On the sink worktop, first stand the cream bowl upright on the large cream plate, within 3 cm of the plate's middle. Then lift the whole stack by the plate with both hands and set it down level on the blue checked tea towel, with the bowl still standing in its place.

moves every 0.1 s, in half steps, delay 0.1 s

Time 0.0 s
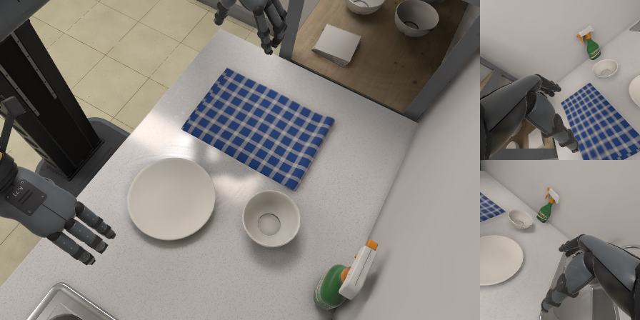C564 R440649294500600499586500449096t517487622i529606624m506607625r482607621e331623295 L507640385500600500415500552096t517513622i529394623m506393625r482393621e476640475

hold
R500504500 L500504500
R500518500e500518500 L500518500e500518500
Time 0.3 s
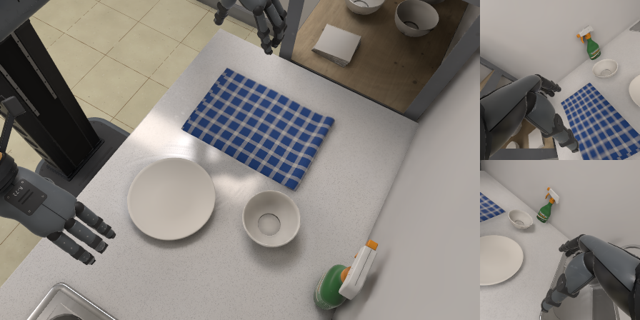C564 R441650294500600499586500449096t517487622i529606624m506607625r482607621e331623295 L507640385500600500415500552096t517513622i529394623m506393625r482393621e476641475

R500534500e500536500 L500534500e500536500
R500546500e500544500 L500546500e498544501
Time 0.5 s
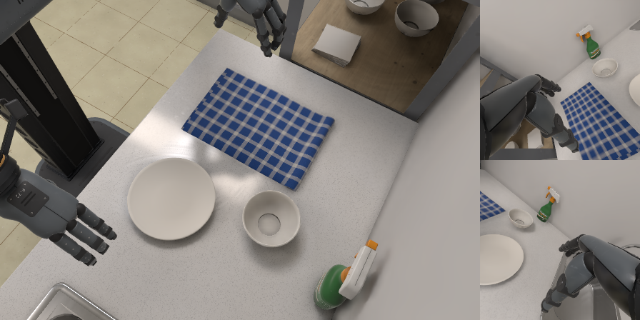C564 R440653294500600499586500449096t517487622i529606623m506607625r482607621e331627295 L507644385500600500415500552096t517513622i529394623m506393625r482393621e476645475

R500546500e498540501 L502546499e497542504
R500542500e498538501 L500542500e499538503
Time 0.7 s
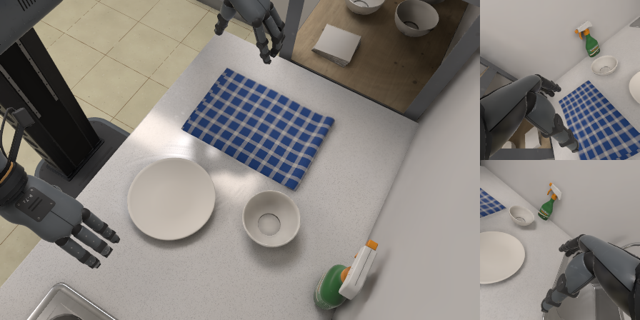C564 R441659294500600500586500449096t517487622i529606623m506607625r482607621e331631295 L508649385500600500415500552096t517513622i529394623m506393625r482393621e475649475

R500538500e500538500 L498538501e500538500
R498536501e500536500 L498536501e500538500
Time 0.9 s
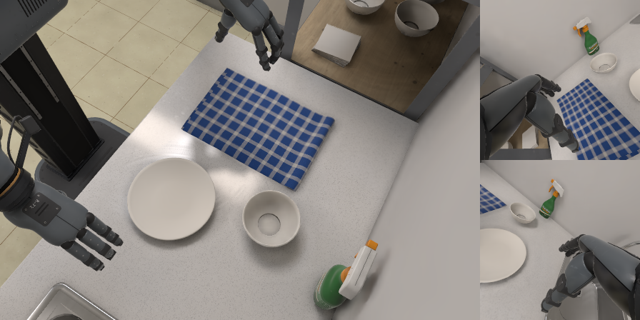C564 R441663294500600499586500449096t517487622i529606623m506607625r482607621e331636295 L507654385500600500415500552096t517513622i529394623m506393625r482393621e475653475

R500536500e500536500 L500536500e500538500
R500528500e502534499 L500528500e503532496
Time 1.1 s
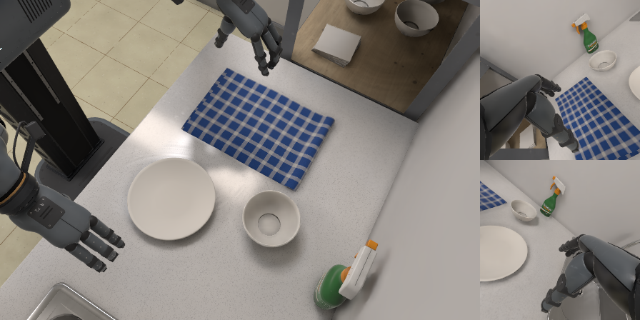C564 R441667294500600499586500449096t517487622i529606623m506607625r482607621e331640295 L507658385500600500415500552096t517513622i529394623m506393625r482393621e475658475

Re502522499 Le504520495
hold
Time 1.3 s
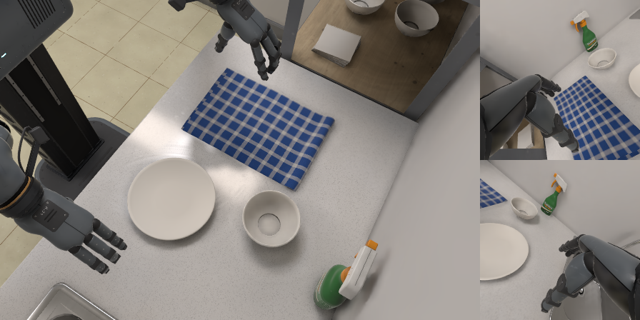C564 R441669294500600500586500449096t517487622i529606623m506607625r482607621e331642295 L507660385499600500415500552096t517513622i529394623m506393625r482393621e476660475

R500498500
hold
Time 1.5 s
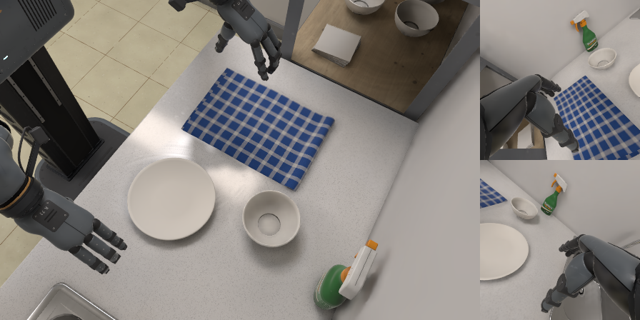C564 R441669294500600499586500449096t517487622i529606623m506607625r482607621e331642295 L507659385500600500415500552096t517513622i529394623m506393625r482393621e476660474

L500502500
Rt500502501i500498501m500498500r500498500
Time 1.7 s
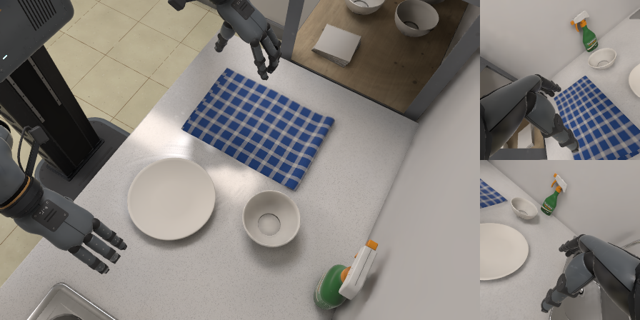C564 R441669294500600499586499449096t517487622i529606623m506607625r482607621e331642295 L507659385500600500415500552096t517513622i529394623m506393625r482393621e476660474

R509504500502506499500t500507502i499493501m500492500r501492500
R519506501505512497500t500511501i499489501m500488500r501488500
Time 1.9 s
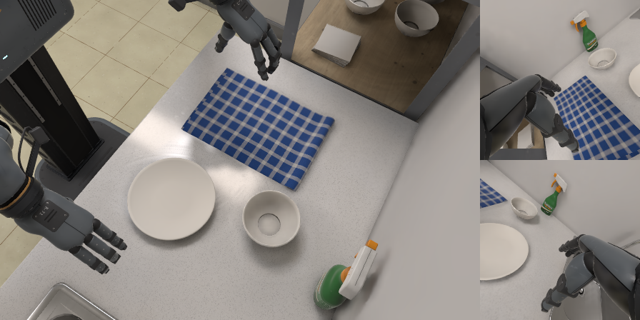C564 R441669293500600500585500447096t517490623i529603624m506604625r482604621e332643295 L507659385500600500415500552096t517513622i529394623m506393625r482393621e476660474

R533508502509520495500t500510501i499488500m500488500r501489500
R545510503510528494500t500512500i499489500m500488500r501489500
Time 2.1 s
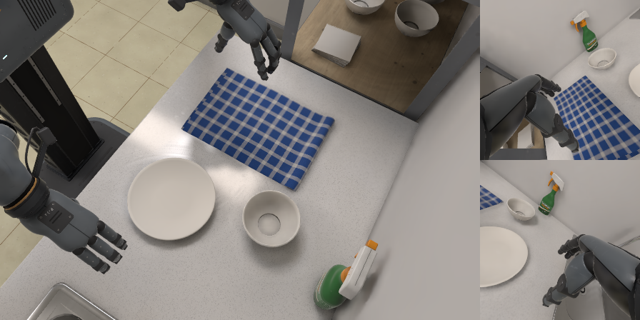C564 R445670294502600503581500441081t517498624i528594625m506595625r483595621e336646294 L507659385500600500415500552096t517513622i529394623m506393625r482393621e476660474

R551512501510532494500t500511500i499488500m500488500r501488500
R551512501512532493500t500511500i499488500m500488500r501488500
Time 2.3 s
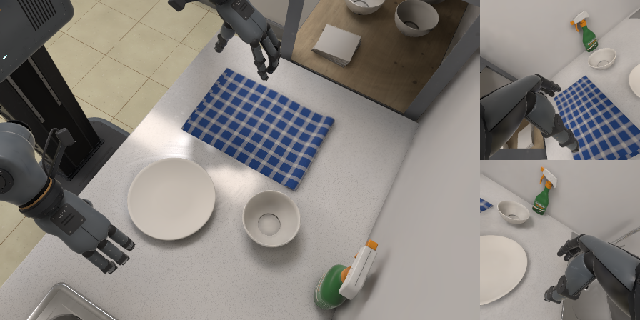C564 R451671294505600507573501431067t517505624i527587625m506588625r484588621e343650293 L507659385500600500415500552096t517513622i529394623m506393625r482393621e476660474

R549512502512532493500t500511500i499488500m500488500r501488500
R549512502512532493500t500511500i500495500m500490500r501494500
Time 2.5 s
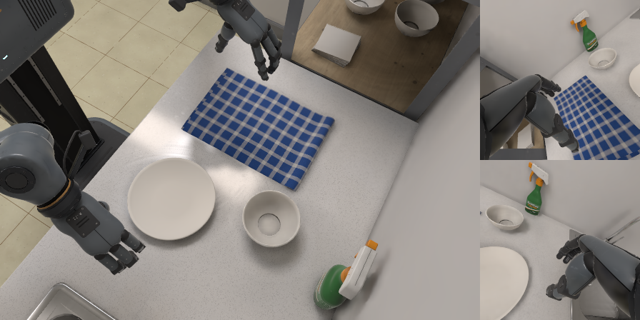C564 R456673294509599512564503423053t517511624i526579625m506581625r484581621e350653293 L508660385500600500414500552096t517513622i529394623m506393625r482393621e476660475

R550512504511532491500t500509500i500495500m500495500r500495500
R550512504510532492500t500501500m500499500r500496500
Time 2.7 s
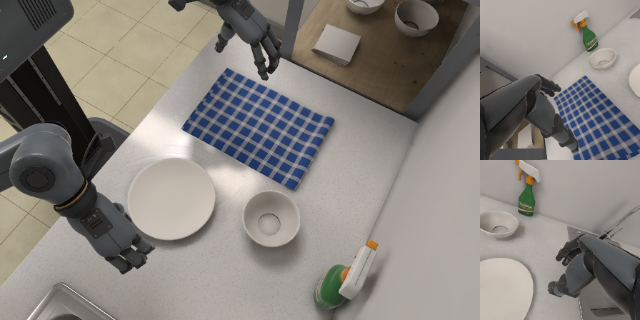C564 R462674294514598515554505416042t517517624i526577625m506575625r485577621e356655294 L507659385500600500415500552096t517513622i529394623m506393625r482393621e476660475

R549512502510532494500t500509498i499490499m500496499
R549512502512532493500t500501500i500499500m500499500
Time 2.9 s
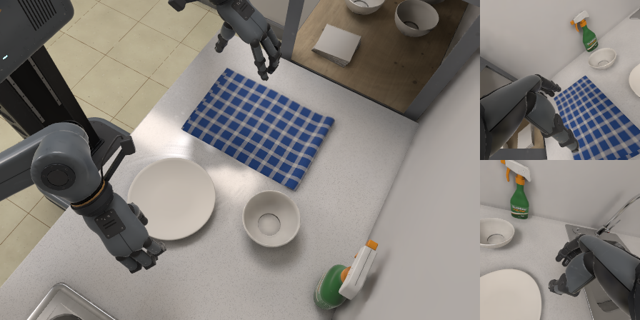C564 R468675295518597517543508410039t517519624i526573625m506575624r485575621e363657295 L508659385500600500415500552096t517513622i529394623m506393625r482393621e476660474

R549514502512532493500t500508499i500496500m500497500
R549512502511532491500t500498500i500503500m500501500
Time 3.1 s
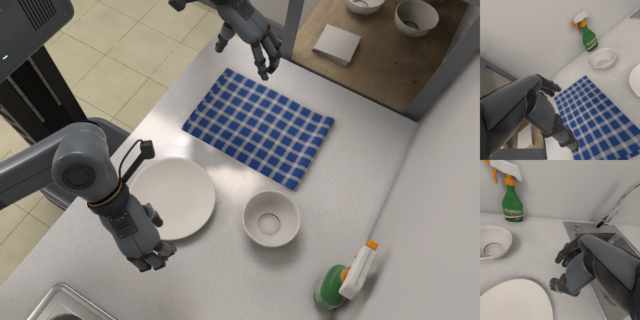C564 R474677295522595520532512406034t517522623i526572625m506573624r485574621e369659297 L508659385500600500415500552096t517513622i529394623m506393625r482393621e476660474

R550512504511534491500t500498500i500502500
R550512504512532493500m500501500
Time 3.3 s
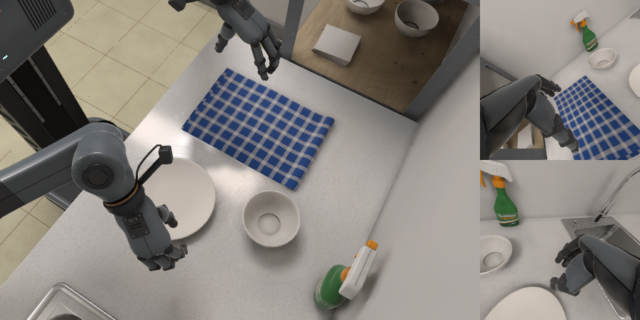C564 R479678295528594521520516403035t517522623i526573625m506574624r485574621e375661299 L507659385500600500415500552096t517513622i529394623m506393625r482393621e476660474

R550512504510532494500
R550512504510532492500e550498525
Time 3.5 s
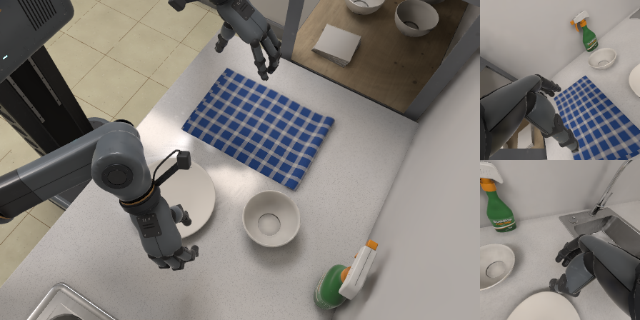C564 R485679296533592521508520402037t517520623i526573625m506574624r485574621e382661302 L507659385500600500415500552096t517513622i529394623m506393625r482393621e476660474

R548512503511532491500
R549512502512534493500
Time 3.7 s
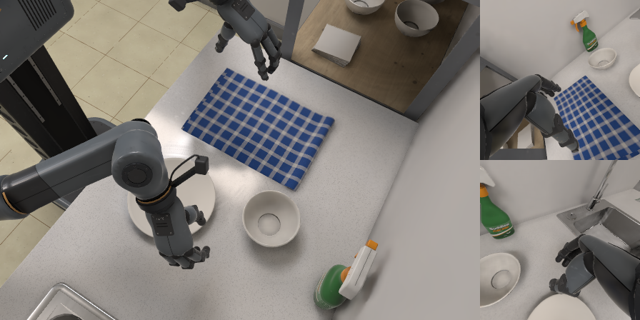C564 R491681296538590521496524403037t517520623i526574625m506574624r485574621e387661305 L508659385500600500415500552096t517513622i529394623m506393625r482393621e476660475

R549512502512534493500
R550512504511532491500
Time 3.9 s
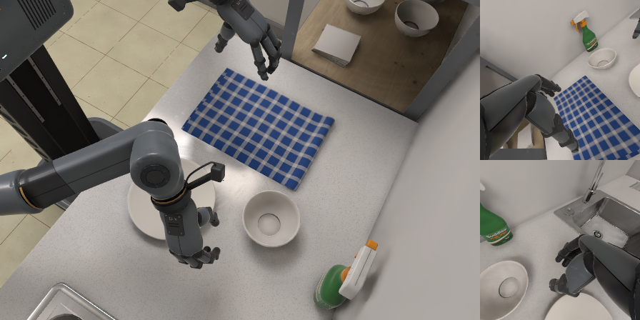C564 R497682296543588520484529406037t517520623i526574625m506574624r485574621e393660309 L507659385500600500415500552096t517513622i529394623m506393625r482393621e476660475

R550514504511532491500
R550512504512532493500
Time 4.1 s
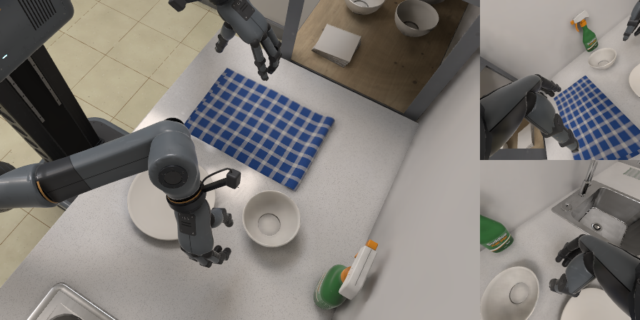C564 R503684296548586519474534410037t517520623i526574625m506574624r485574621e399660313 L508660385500600500415500552096t517513622i529394623m506393625r482393621e476660475

R549510505512532493500
R546510504510530492500
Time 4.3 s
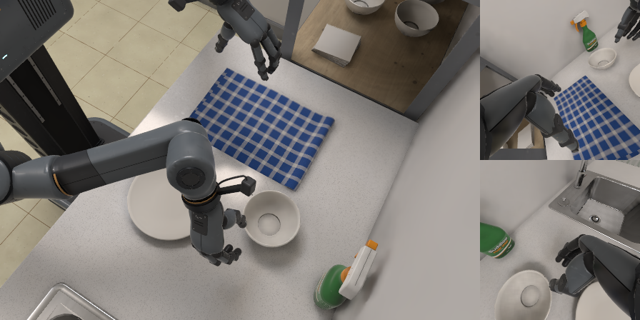C564 R508685297552584517464540416037t517520623i526574625m506574624r485574621e405658318 L507660385500600500415500552096t517513622i529394623m506393625r482393621e476660475

R536508503508524493500
R524506503505516497500
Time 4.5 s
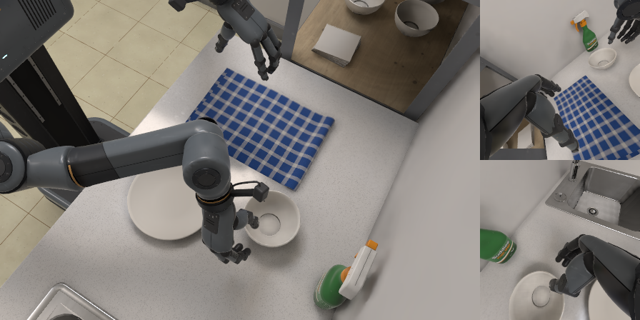C564 R513686297556582515457543421037t517520623i526574625m506574624r485574621e409656323 L508660385500600500414500552096t517513622i529394623m506393625r482393621e476660475

R512502500502508499500
R503500501
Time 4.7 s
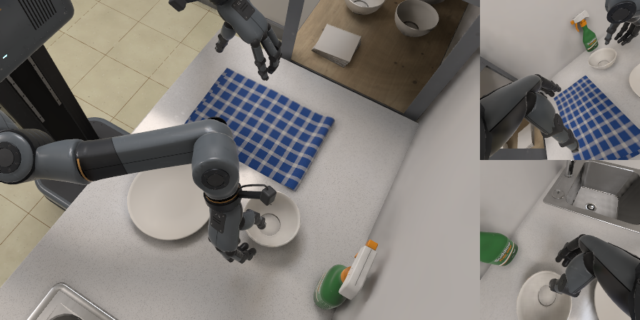C564 R515686297556582514454544423037t517520623i526574625m506574624r485574621e411654325 L508660385500600500415500552096t517513622i529394623m506393625r482393621e476660475

hold
hold
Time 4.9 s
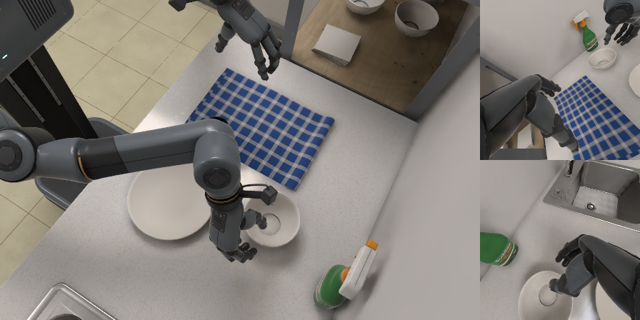C564 R515686297556581513454544423037t517520623i526574625m506574624r485574621e411654325 L507659385500600500415500552096t517513622i529394623m506393625r482393621e476660475

R504516503t500502500i500498500m500498500r500497500
R507534505t500504500i500495500m500495500r500495500
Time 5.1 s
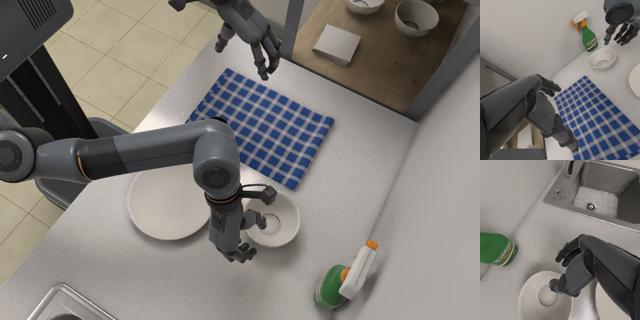C564 R515688297557581513454544423037t517520623i526573625m506574624r485574621e411655326 L507659385500600500415500552096t517513622i529394623m506393625r482393621e476660475

R508548507t500504500r500495500
R508550507t500504500i500495500m500495500r500495500
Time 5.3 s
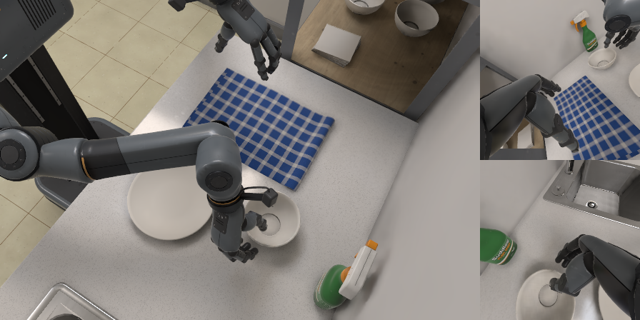C564 R516693298556582513455544423030t517523623i526570625m506570624r485570621e412656327 L508660385500600500415500552096t517513622i529394623m506393625r482393621e476660475

R506546506t500503500m500496500
R505536504t500503500
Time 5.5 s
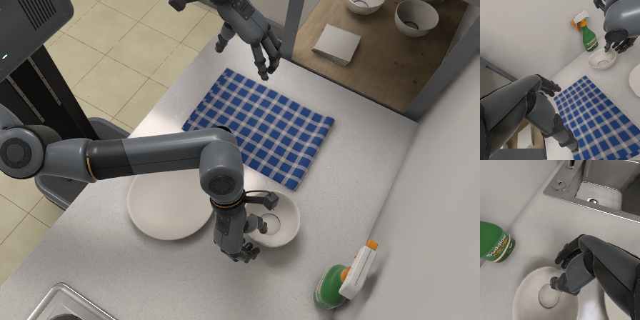C564 R517698299556582513455544423026t517525623i525567625m506567624r486567621e412658329 L508660385500600500415500552096t517513622i529394623m506393625r482393621e476660475

R504522503i500498500m500499500
R501506502t500508498i500495498m500498499
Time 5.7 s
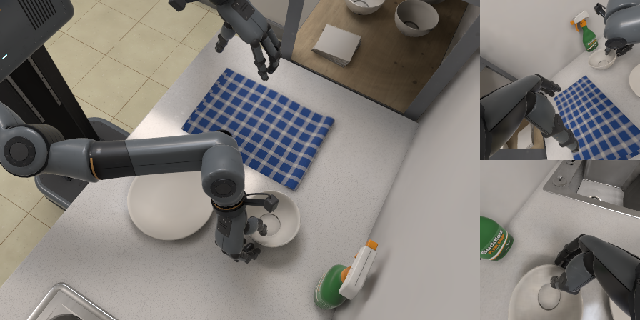C564 R517701299556582513454544423024t517527623i525566625m506566624r486567621e413658330 L508660385500600500415500552096t517513622i529394623m506393625r482393621e476660475

Rt500499500i500499500m500500501
Rt500504500i500498500m500498500
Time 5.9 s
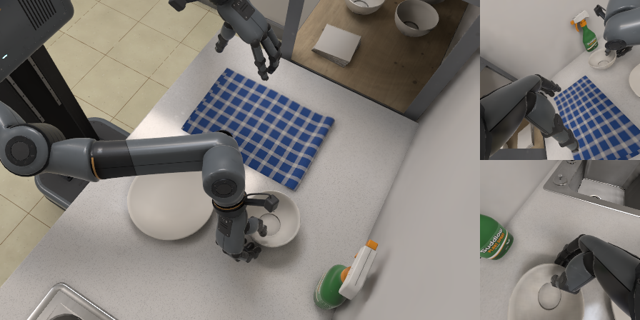C564 R517701299556582513454544423018t517530622i525564624m506566624r486567621e413659330 L508660385500600500415500552096t517513622i529394623m506393625r482393621e476660475

Rt500498501i500501501r500497500
Rt500502501i500497501m500495500r500495500
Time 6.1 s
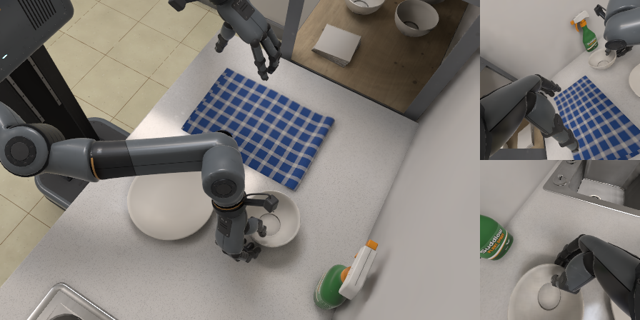C564 R517701299556581513454544423018t517530623i525564624m506565624r486566621e413659330 L507660385500600500415500552096t517513622i529394623m506393625r482393621e476660475

Rt500503500i500496500m500495500r500494500
Rt500504500i499495500m500495500r501494500
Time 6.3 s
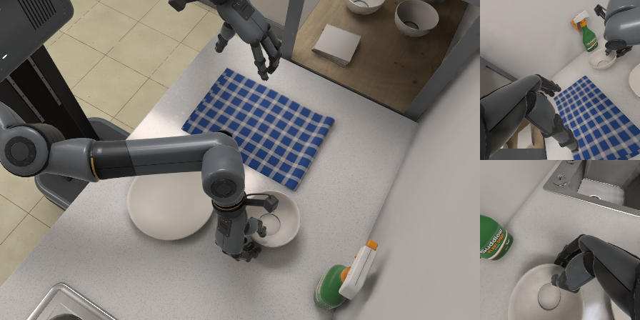C564 R517701299556581513454544423015t517530624i525562625m506561625r486562621e413659330 L508660385500600500415500552096t517513622i529394623m506393625r482393621e476660475

Rt500504500i499494500m500495500r501494500
Rt500503500i500495500m500495500r501494500
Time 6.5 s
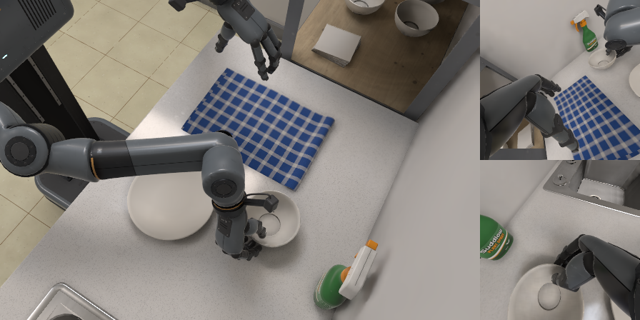C564 R517701299556581513454544423010t517533623i525559625m506559625r486559621e413659330 L508660385500600500415500552096t517513622i529394623m506393625r482393621e476660475

Rt500504500i499494500m500495500r501494500
Rt500504500i499494500m500500499r500495500
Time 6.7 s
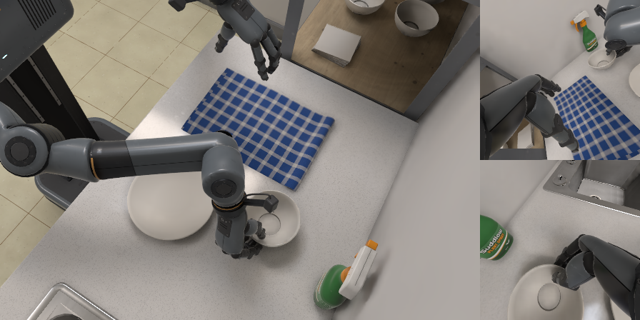C564 R517701299556581513454544423005t517535623i524556625m506556625r487555621e413659330 L507660385500600500415500552096t517513622i529394623m506393625r482393621e476660475

Rt500504500
Rt500501500i500497499m500499500r500498499
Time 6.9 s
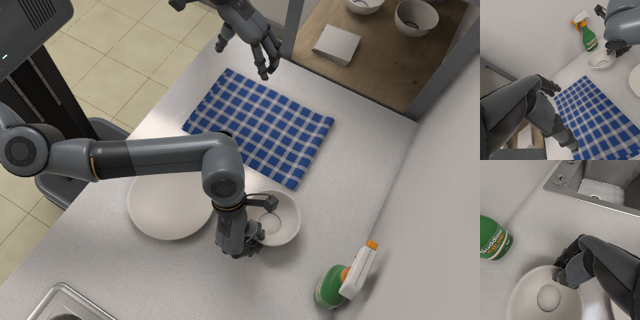C564 R517701299556581513454544423003t517536624i524554626m506556624r487552621e413659330 L508660385500600500415500552096t517513622i529394623m506393625r482393621e476660475

Rt501510497i499492497m500496500r500496500
Rt502520492i499487494m500493498
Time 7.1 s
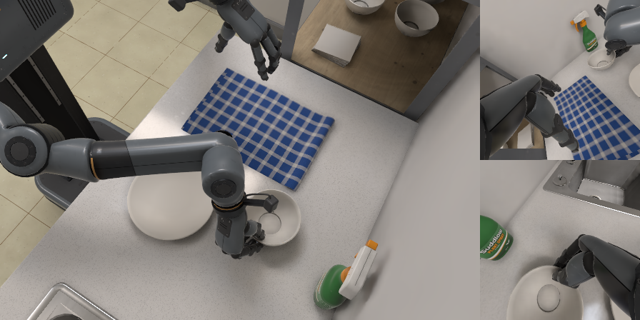C564 R517701299556581513454544423001t517537624i524553625m506555625r487551621e413659330 L507660385500600500415500552096t517513622i529394623m506393625r482393621e476660475

R501498502t503528487i499482492m500492496r500497500
R500488500r500494497
